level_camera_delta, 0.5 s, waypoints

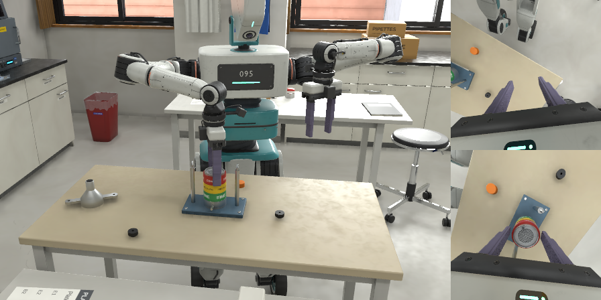R -33 579 1209, 0 100 0, 17 0 -99, 85. L 310 490 1365, 0 100 0, 87 0 49, 69. Base. Camera 693, 0 38 93, 100 0 0

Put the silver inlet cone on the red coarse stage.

R480432502500506500500 L500500500
